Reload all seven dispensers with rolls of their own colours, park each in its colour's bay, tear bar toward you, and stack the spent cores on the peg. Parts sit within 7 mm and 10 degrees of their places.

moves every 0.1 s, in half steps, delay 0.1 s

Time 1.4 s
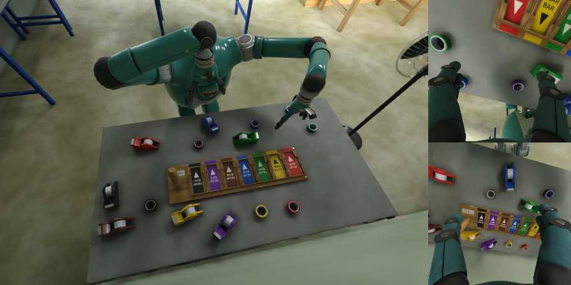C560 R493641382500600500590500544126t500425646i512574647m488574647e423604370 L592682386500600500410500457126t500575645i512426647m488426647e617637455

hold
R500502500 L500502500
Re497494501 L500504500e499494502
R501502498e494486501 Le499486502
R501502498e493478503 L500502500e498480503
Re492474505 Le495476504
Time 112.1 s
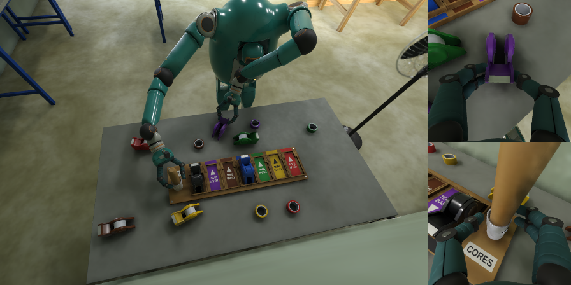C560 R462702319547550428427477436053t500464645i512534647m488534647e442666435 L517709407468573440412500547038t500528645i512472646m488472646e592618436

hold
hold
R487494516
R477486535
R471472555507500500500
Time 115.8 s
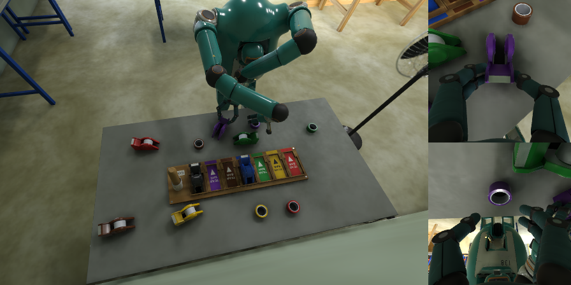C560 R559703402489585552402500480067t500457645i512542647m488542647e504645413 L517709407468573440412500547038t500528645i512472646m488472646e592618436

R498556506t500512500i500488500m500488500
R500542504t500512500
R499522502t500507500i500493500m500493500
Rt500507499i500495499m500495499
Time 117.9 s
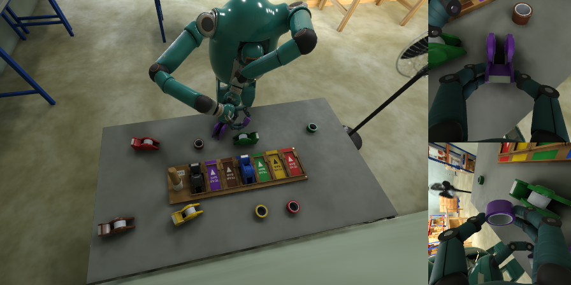C560 R532690389585553499456570445044t500470645i512530646m488531646e429663447 L517709407468573440412500547038t500528645i512472646m488472646e592618436

R397512512408498509500
R415514528412498522500e436468606
R442510531430498524500
R465508525454498520500
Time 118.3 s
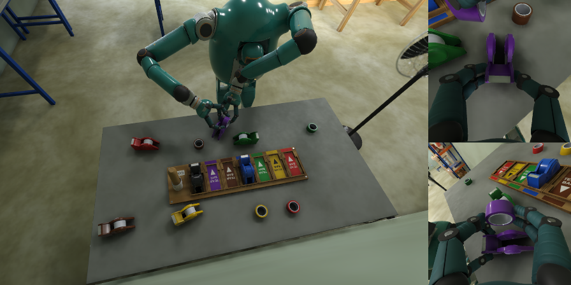C560 R513692391582549470454524414044t500470645i512530646m488531646e417660466 L517709407468573440412500547038t500528645i512472646m488472646e592618436

R485504512478500512500
R495504504
R500502500500500500500
hold
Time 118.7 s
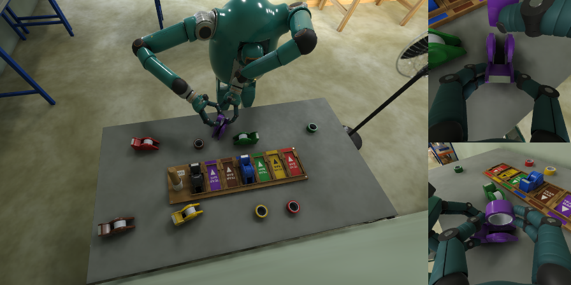C560 R508693394577549460454500411044t500470645i512530646m488531646e413655473 L517709407468573440412500547038t500528645i512472646m488472646e592618436

R500502500502500501500
R502508501507498514500
R506514502515498529500
R507516500519498534500
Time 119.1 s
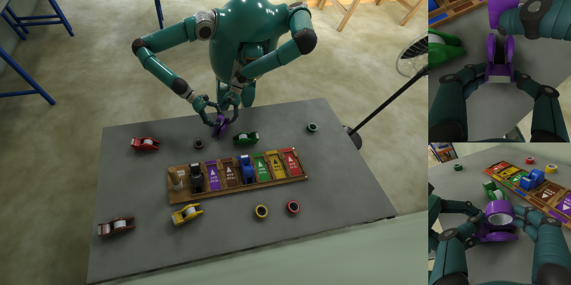C560 R508694395574555462455500411044t500470645i512530646m488531646e413649468 L517709407468573440412500547038t500528645i512472646m488472646e592618436

R504518500519500534500
R502522501512500522500
R500522500503500509500
R505516496
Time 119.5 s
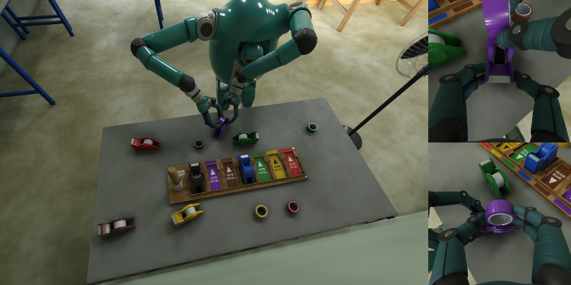C560 R509698395562572469455500411044t500470645i512530646m488531646e416647461 L517709407468573440412500547038t500528645i512472646m488472646e592618436

R512510493
R509510497499500494500t500520494i500484496m500483496
R500510500495500490500
R493512503490500482500
